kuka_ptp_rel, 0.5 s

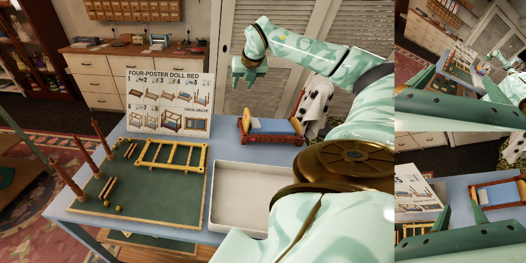R joints 74 98 -55 102 -138 101 22, 407 -629 271, 31 -35 -88, -75 -66 0, 45. L joints -3 52 55 111 -81 104 -55, 353 405 369, 49 -86 -14, -78 -51 36, 110. Torso joints 320. Base. Head -48 40. Camera 129 -63 546, 51 -57 -64, -74 -67 0

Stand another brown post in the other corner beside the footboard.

R: PTP_REL {A1 1.08, A2 -14.36, A3 4.49, A4 3.99, A5 -8.61, A6 10.14, A7 -4.99}
L: PTP_REL {A1 -0.03, A2 -0.02, A3 0.06, A4 0.00, A5 0.00, A6 0.04, A7 -0.02}
